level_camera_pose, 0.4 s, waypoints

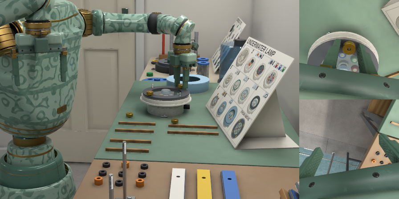R -287 282 1159, -1 100 0, 91 1 41, 110. L 119 411 1618, 0 100 0, 62 0 -79, 34. Base. Camera 1319, 0 28 96, 100 0 0
R428570540499600500591501541110 L530603655500600500562500421034 B500500500

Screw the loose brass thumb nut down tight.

L530603654500600500600500507034
